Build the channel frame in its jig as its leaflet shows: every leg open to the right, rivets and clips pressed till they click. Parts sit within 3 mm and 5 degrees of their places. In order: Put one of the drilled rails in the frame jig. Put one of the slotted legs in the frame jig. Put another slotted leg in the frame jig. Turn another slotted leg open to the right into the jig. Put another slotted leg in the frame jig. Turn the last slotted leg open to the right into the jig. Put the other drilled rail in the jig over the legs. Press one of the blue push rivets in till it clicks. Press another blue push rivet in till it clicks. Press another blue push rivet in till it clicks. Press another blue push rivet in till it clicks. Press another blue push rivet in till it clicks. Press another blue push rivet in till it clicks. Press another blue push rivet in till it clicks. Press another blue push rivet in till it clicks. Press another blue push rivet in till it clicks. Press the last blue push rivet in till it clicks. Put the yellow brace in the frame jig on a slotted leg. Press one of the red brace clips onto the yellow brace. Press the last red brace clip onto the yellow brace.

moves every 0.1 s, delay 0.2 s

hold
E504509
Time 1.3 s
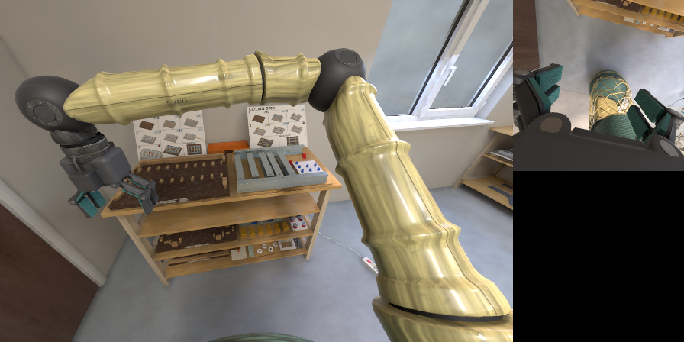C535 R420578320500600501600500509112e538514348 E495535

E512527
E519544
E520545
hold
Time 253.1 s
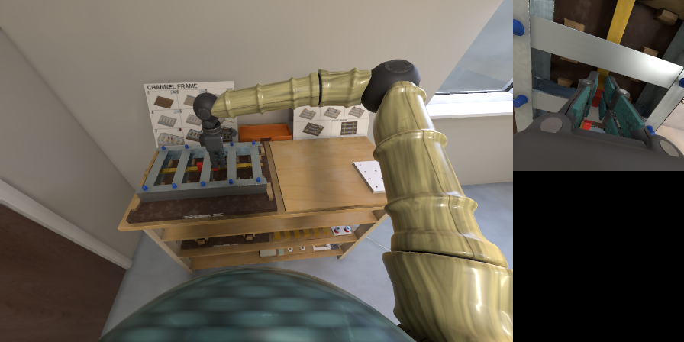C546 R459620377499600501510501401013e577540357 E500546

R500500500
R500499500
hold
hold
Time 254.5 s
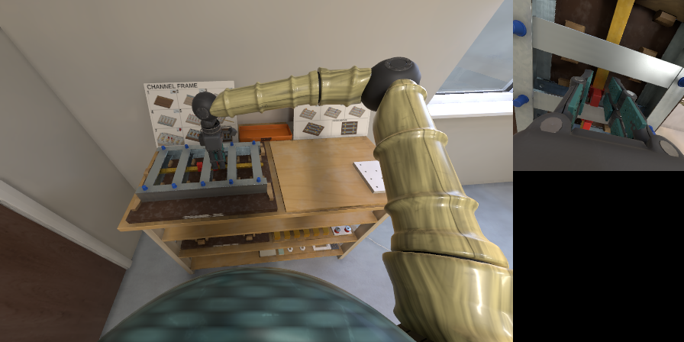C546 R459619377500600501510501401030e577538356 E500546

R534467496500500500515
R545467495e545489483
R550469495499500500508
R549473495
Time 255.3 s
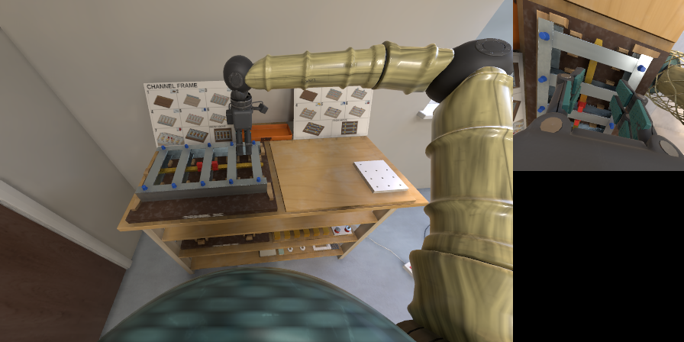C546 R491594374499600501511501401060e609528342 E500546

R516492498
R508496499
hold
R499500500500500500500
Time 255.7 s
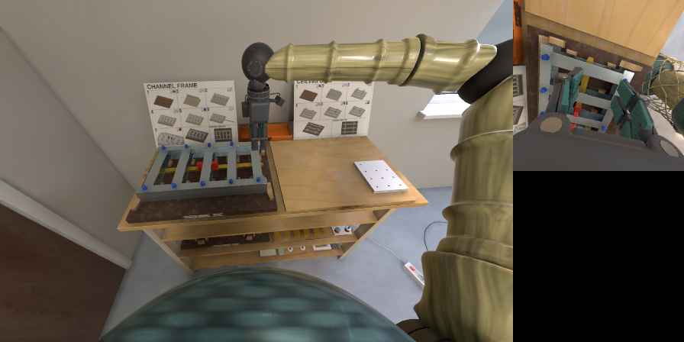C546 R500589373500600501511501401060e616527337 E500546

hold
R497501500500500500495
R485507501e487504510
R470515503500500500486
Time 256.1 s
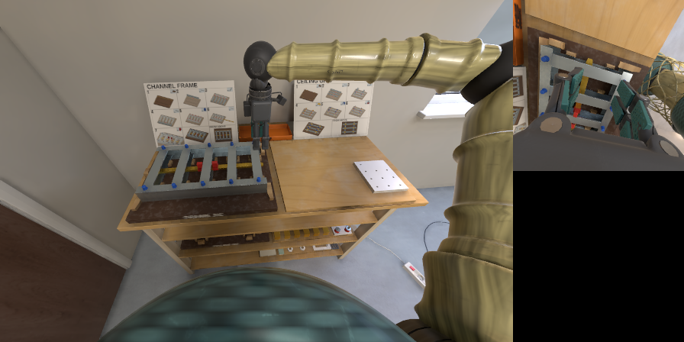C546 R500589373500600501511501401060e615527338 E500546

R455523505
R446527505500500500490
R443527505
R446526505501501500492e450511521
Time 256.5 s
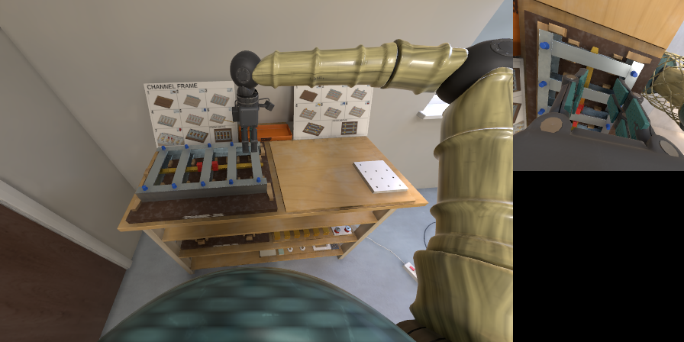C546 R485597374500600500511500401042e599530347 E500546

R455523504
R466520503
R479516502
R489513501
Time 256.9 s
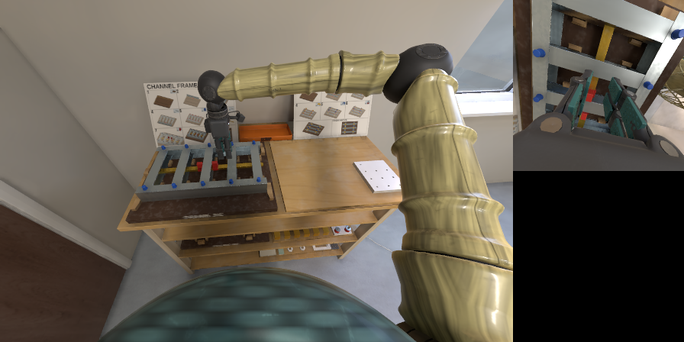C546 R464608376501600500510500401030e580534354 E500546

R497507500
hold
R500499500
hold
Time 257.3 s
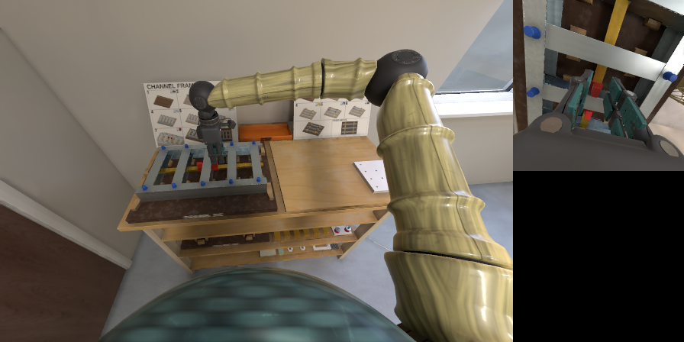C546 R459613376500600501510501401030e577536355 E500546

hold
R500501500
R500508500
R499515500
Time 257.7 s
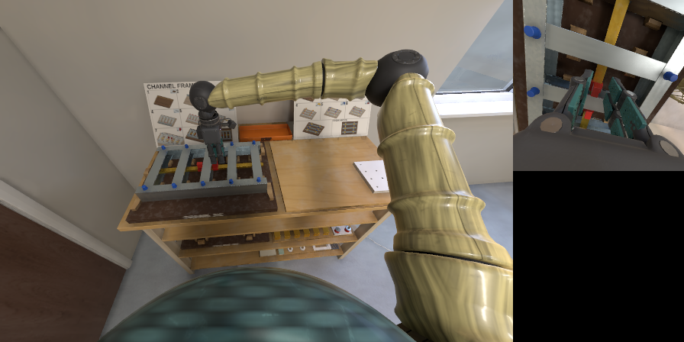C546 R459613377500600501510501401030e577536356 E500546

R499517500
R500515500500500501500
R501509500
hold
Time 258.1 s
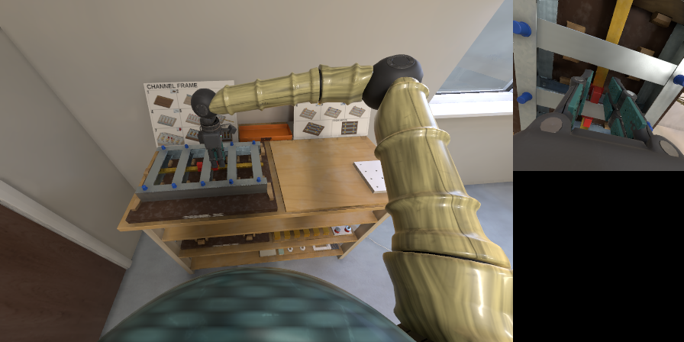C546 R459619377499600501510501401030e577539357 E500546

hold
R499500499500500500470
hold
hold
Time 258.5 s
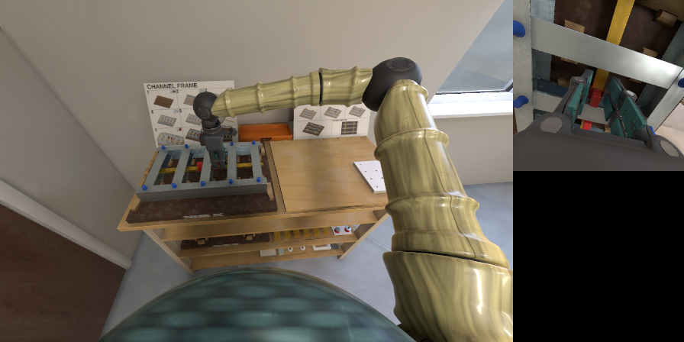C546 R459620377499600501510501401026e577539357 E500546

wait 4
R499500499
hold
R499500499
R499500499
hold
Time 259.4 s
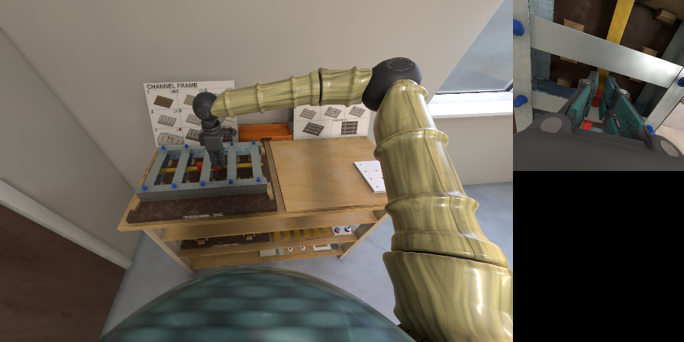C546 R459620376499600501510501400013e577539357 E500546

hold
R500500500500500500517
hold
hold
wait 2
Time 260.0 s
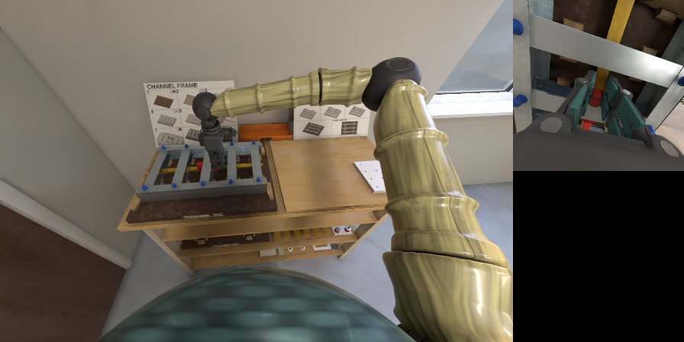C546 R459620376499600501510501400030e577539357 E500546

hold
R500498499
R501489499
R505480499500500500506
R518473498
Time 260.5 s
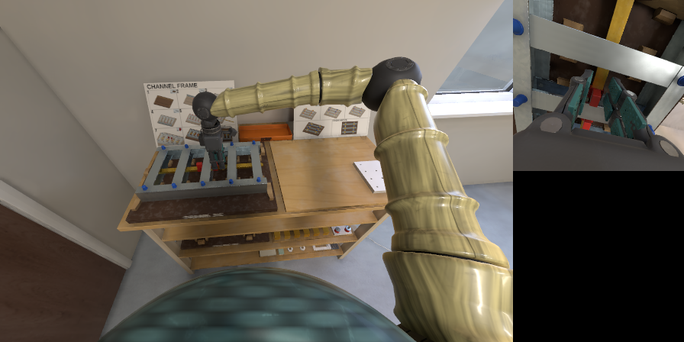C546 R459618376499600501510501400030e577538356 E500546

R532469497500500500513
R544468497e542488484
R550469495499500499509e547489481
R550471495499500499500e546492480
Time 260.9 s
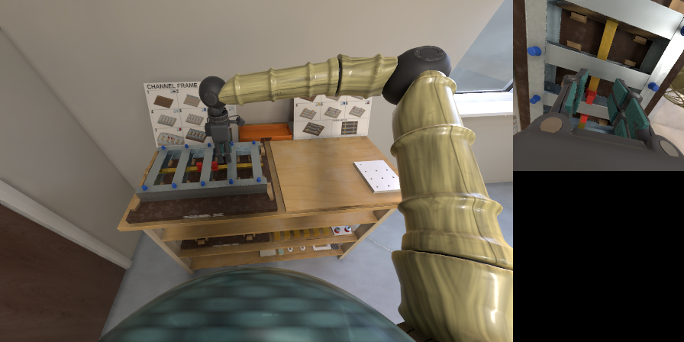C546 R472605375499600501510502401045e590533351 E500546

R546473496500500499508
R540477496
R533481497
R524486498
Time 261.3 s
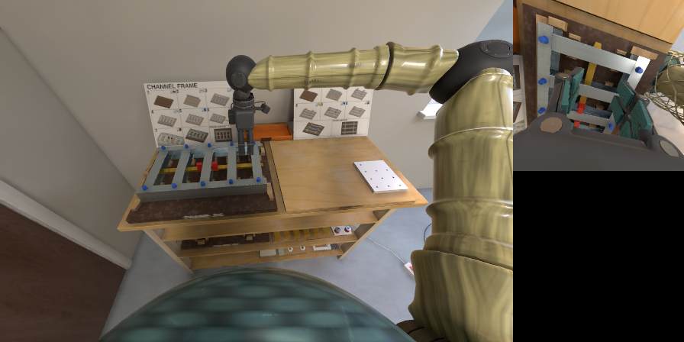C546 R492594374499600501510502401060e609529342 E500546

R517491499
R509495499
R502498500499500500500
R499500500
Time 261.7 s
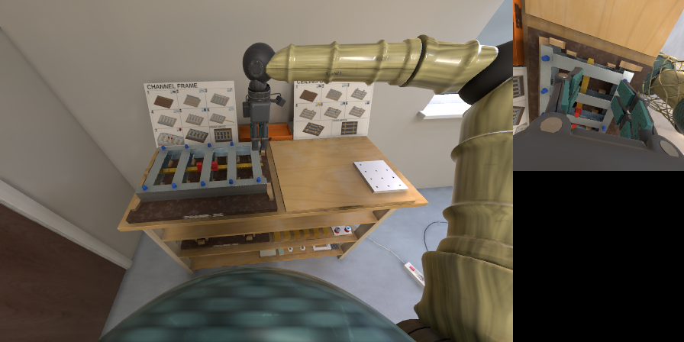C546 R500589373500600501510501400060e616528338 E500546

hold
hold
hold
hold
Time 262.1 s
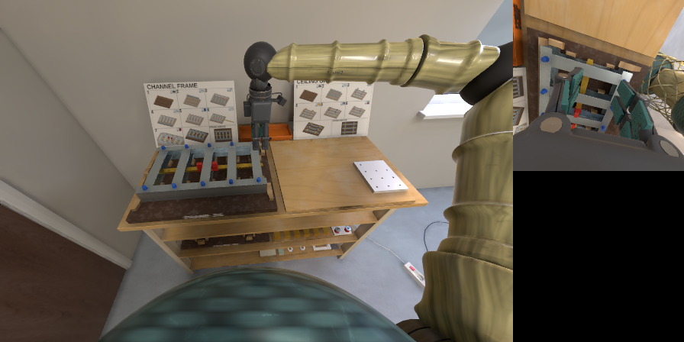C546 R500589373499600500510500400060e616528338 E500546

hold
hold
hold
hold
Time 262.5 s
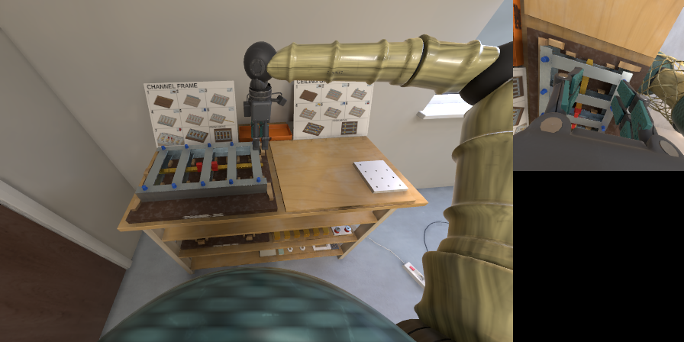C546 R500589373499600500510500400060e616528338 E500546

hold
hold
hold
hold
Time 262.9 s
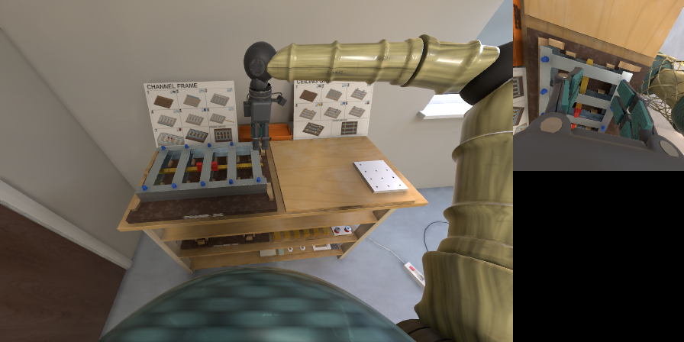C546 R500589373499600500510500400060e616528338 E500546

done
